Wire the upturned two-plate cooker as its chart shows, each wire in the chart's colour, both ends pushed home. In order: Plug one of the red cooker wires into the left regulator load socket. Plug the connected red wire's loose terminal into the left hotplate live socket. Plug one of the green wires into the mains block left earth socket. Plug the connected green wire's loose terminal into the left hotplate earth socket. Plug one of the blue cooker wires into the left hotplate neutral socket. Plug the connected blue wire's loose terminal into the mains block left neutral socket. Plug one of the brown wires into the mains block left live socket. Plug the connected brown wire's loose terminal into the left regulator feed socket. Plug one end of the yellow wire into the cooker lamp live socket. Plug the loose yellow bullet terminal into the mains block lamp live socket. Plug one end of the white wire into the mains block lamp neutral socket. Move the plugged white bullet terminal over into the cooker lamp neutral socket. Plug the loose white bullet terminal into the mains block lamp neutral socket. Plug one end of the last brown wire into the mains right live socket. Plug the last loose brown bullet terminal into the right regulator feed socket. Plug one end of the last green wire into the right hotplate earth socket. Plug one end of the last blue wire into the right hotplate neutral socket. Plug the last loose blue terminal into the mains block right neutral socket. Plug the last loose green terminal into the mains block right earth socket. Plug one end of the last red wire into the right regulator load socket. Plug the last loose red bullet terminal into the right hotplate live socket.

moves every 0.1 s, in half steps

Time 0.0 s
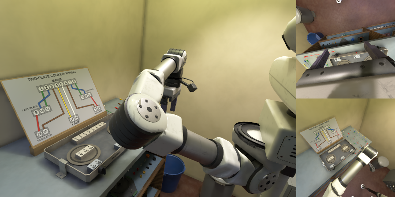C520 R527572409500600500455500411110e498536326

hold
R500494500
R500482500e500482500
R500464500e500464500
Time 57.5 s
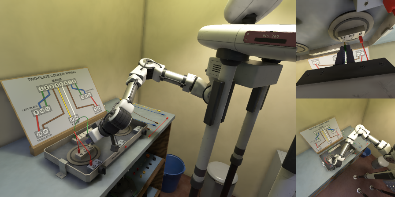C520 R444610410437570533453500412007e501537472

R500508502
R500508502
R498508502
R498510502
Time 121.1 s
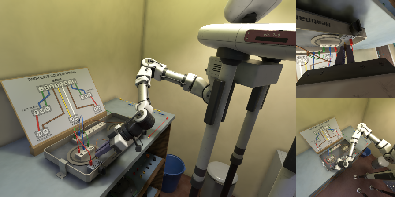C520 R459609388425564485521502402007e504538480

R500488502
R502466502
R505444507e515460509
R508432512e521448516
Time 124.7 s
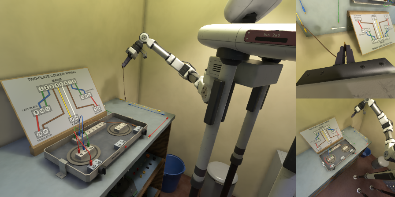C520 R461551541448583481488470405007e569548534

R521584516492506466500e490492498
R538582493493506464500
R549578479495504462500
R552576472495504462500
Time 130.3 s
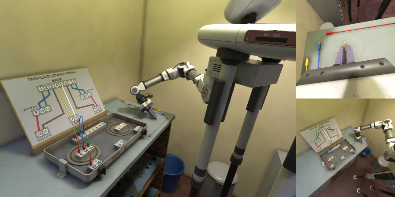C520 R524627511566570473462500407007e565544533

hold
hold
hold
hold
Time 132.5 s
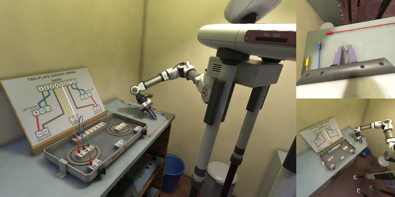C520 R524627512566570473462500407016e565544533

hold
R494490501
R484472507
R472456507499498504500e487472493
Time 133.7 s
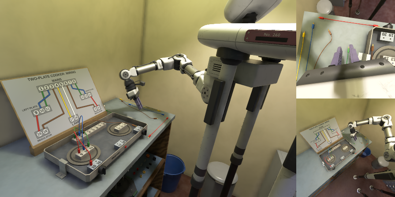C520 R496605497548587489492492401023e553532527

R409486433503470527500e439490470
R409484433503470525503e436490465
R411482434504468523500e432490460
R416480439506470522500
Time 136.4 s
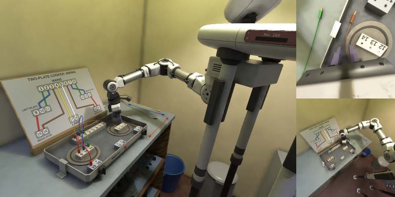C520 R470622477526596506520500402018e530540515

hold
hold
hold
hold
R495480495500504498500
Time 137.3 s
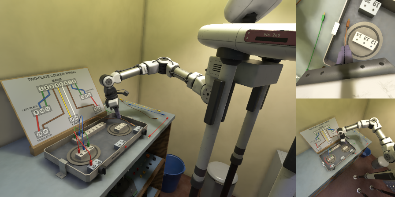C520 R467612475532595506519500402001e527536512

R484434499505470487500
R484444507504456489500
R485456513502446490500e486478477
R488478518499440496500e496482489
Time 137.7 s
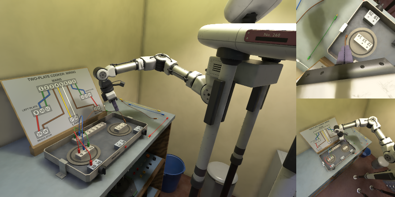C520 R464600476536592518544500410001e522531506

R489496522498440500500e507490504
R491510523497440504500e514496513
R491514523497440504500e517496516
R492518521497442504500
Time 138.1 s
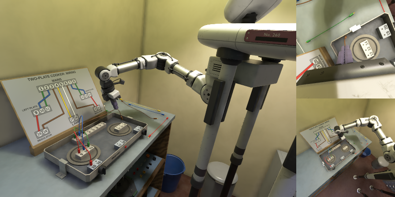C520 R462601480525592529577499436001e524530507

R492522519498448502500
R497534518497460504500
R499546514495470503500
R500550512491482504500e513522519
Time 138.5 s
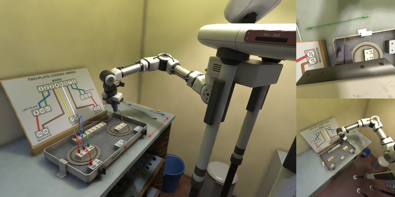C520 R461607484514593533592500462001e527533511

R498544508491488502500
R501526504
R502510500498498502500
R500500500
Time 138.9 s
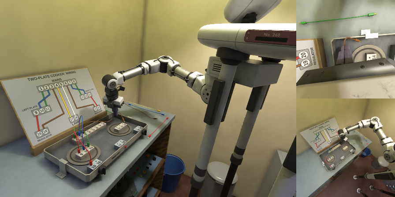C520 R461613485511595530594499467001e529535513

hold
hold
hold
hold
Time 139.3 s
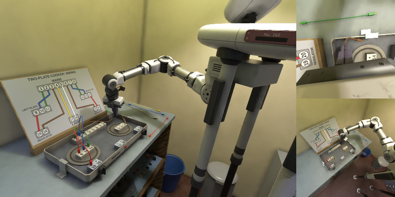C520 R461613485511595529594500467001e529535513

hold
hold
R496486497
R491468492500502500500
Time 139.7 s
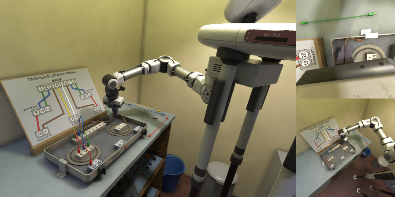C520 R461612485511595529594499466001e529535513

R486448487500504500500
R484440487502506500500e489470482
R484438489502506498500e490468480
R485444491504506499500e486472477
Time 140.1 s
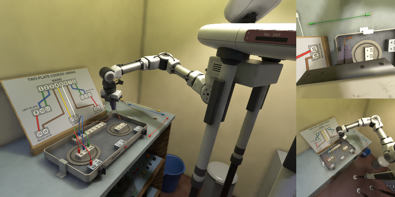C520 R458601482512595530593500463001e527530510

R486460489505506497500e482482476
R486480489507508497500
R488508487507508497500
R492532488507506497500
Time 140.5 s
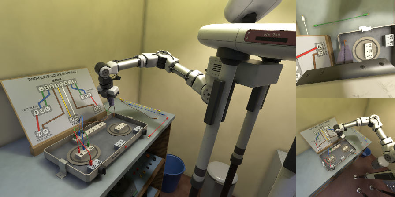C520 R455596480515593533591500459001e523528506

R491542484505504497500
R490542480505504497500
R485540473507504497500
R484538468509504498500
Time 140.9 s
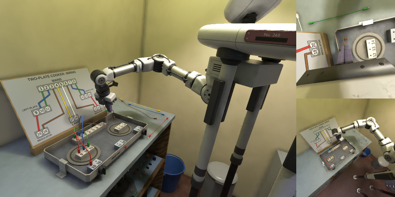C520 R453605476518591536590499456001e518533501

R483534464509504496500e462516456
R482532466509504496500
R482524468507502497500
R487520473505500497500
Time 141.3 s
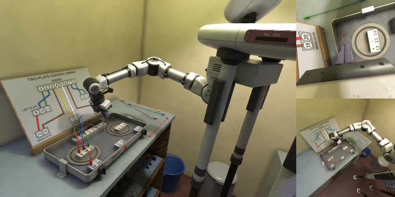C520 R450611469522589541589500454001e510537493

R493512484504500499500
hold
hold
hold
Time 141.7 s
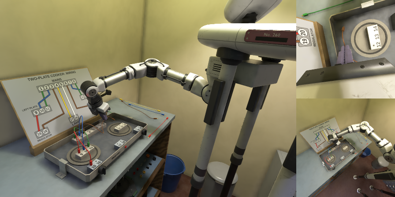C520 R449613467522588543589500454001e509539490

hold
R498500500500500500523
hold
hold
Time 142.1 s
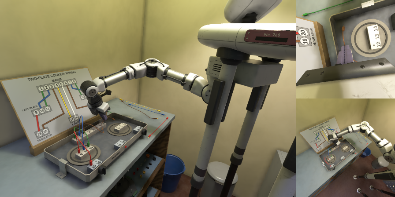C520 R449612467522588542589500454001e508539490

hold
hold
hold
hold
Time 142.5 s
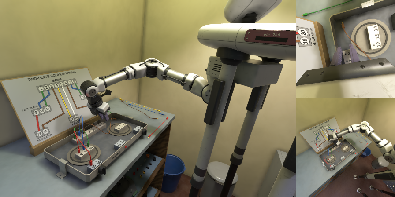C520 R449612467522588542589500454024e508539490

hold
hold
hold
hold
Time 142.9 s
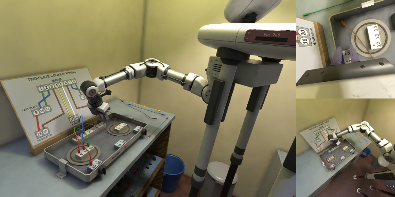C520 R449613467522588542589500454024e508539490

hold
hold
hold
hold
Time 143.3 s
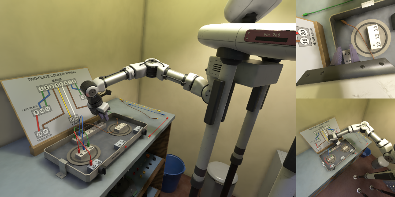C520 R449612467522588542589500454024e508539490

hold
hold
hold
hold
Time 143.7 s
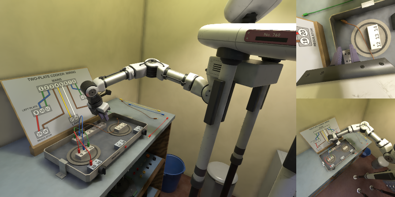C520 R449612467522588542589500454024e508539490

hold
hold
hold
hold
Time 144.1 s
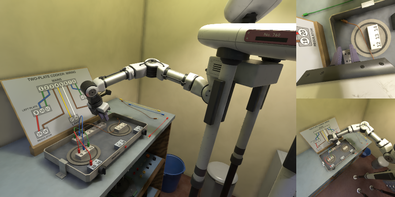C520 R449612467522588542589500454024e508539490

hold
hold
hold
hold
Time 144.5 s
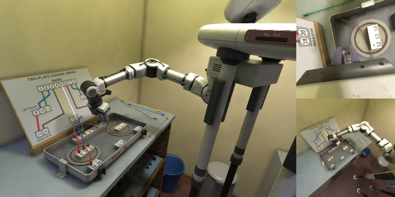C520 R449612467522588542589500454024e508539490

hold
hold
hold
hold
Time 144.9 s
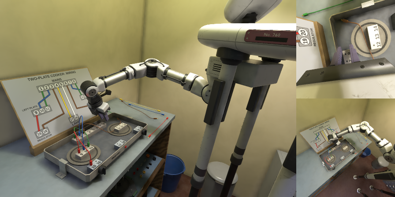C520 R449612467522588542589500454024e508539490

hold
hold
hold
hold
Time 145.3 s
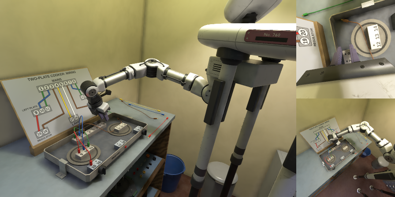C520 R449612467522588542589500454024e508539490

hold
hold
hold
hold
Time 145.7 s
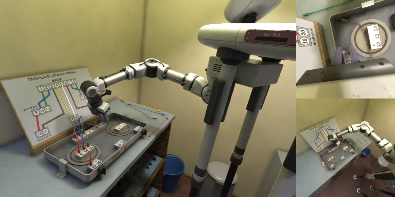C520 R449612467522588542589500454024e508539490

hold
hold
hold
hold
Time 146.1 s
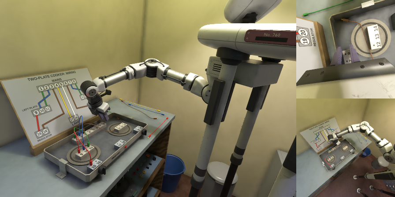C520 R449612467522588542589500454024e508539490

hold
hold
hold
hold
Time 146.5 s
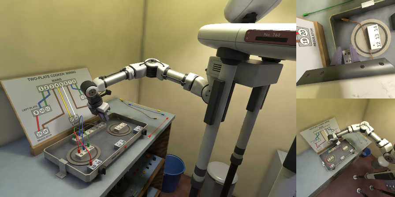C520 R449612467522588542589500454024e508539490

hold
hold
hold
hold
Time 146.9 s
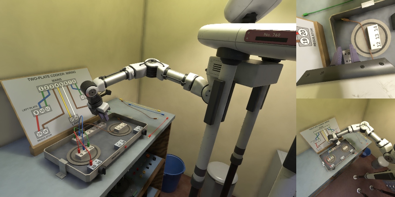C520 R449612467522588542589500454024e508539490

hold
hold
hold
hold
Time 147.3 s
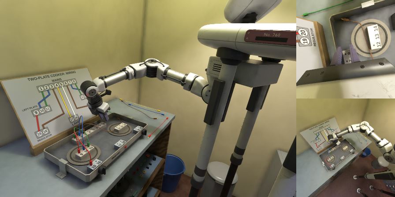C520 R449612467522588542589500454024e508539490

R497480493498498500500
R496462489498494500497
R501454494498484502500
R513464509496472501500
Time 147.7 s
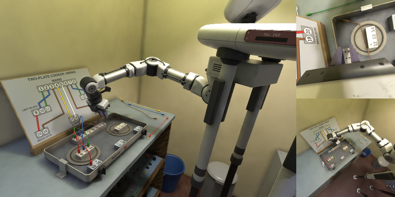C520 R448607466520588543591500458024e509536490

R530482532494458501500e546464554
R543498549494446501494e563466572
R552510559496440499500e574470578
R552512557498440500500e579474575
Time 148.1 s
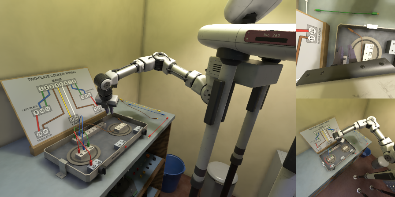C520 R456605474505590544600499491015e521529503

R543518551500448500500
R533526541502460500500
R517536528502478500500
R507540516
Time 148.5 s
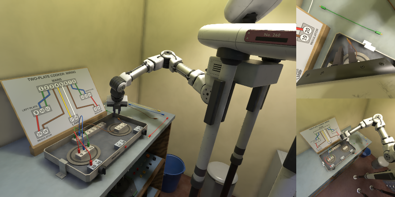C520 R463610483492590544598499520015e531528513

R501530506500498500500
hold
hold
hold
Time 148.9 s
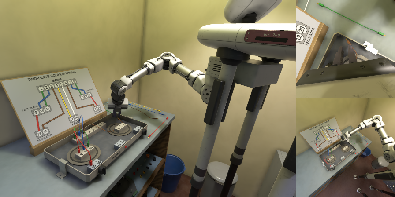C520 R463614484491590544598499521015e531530514

hold
R499478494
R503458484496500499504
R514446472490498498500e516470501
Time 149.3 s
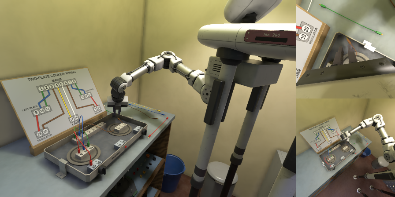C520 R463609482492590542598500521015e532528514

R527452465485496495511e524488513
R539470457479494494500
R543492457475492493500
R530518473480494496500
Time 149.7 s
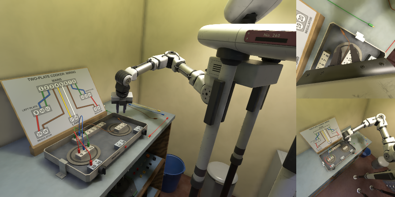C520 R471604474493596528597499525026e537528517

R512536492
R502532502496500499500
hold
hold
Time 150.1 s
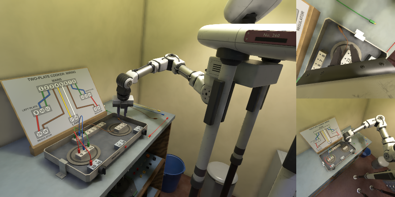C520 R471609474494596526597499526026e538532519

hold
hold
R501512506500504500497
R504522511500508500500
R507534516500510500500
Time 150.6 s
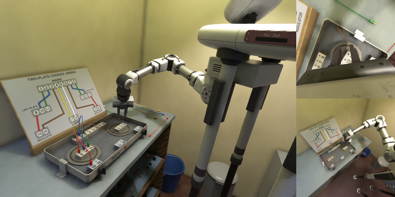C520 R472611475494596526597499523026e538533520

R507540518500510500500e501514504
R503544517500508500496
R499540514
R498532510
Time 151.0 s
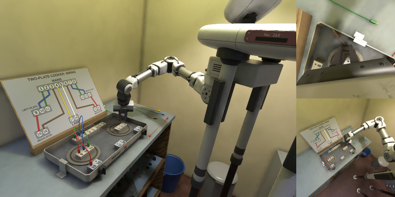C520 R472619478496596526598499518020e538537521

R501522506
R499510504
R500504500
hold
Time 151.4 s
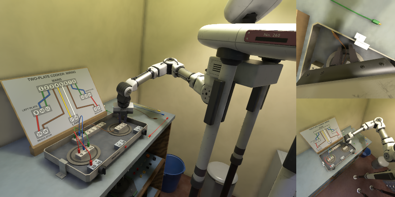C520 R472622478496596526598500518020e538539521

R502500500500500500480
hold
R500500500
hold
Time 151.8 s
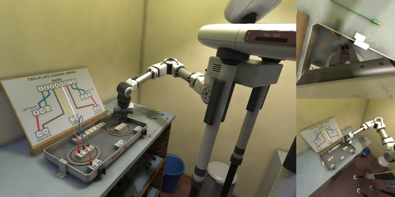C520 R472622479496596526598500518014e539539521

hold
hold
hold
hold
R500500500500500500513
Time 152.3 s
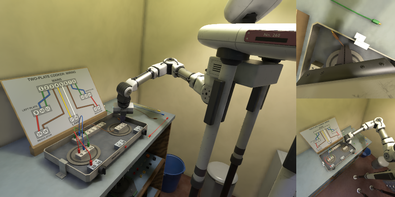C520 R472622478496596526598500518000e538539521

hold
hold
hold
R500500500494502499500
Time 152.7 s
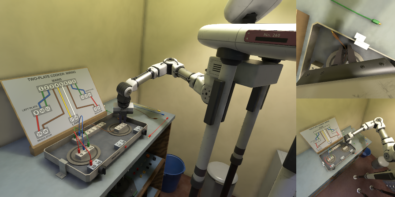C520 R472622478496597526598500518014e538539521

R500500498480502496500
R501502496470504496500
R501504496464506495500
R501506496473504495500e525526517
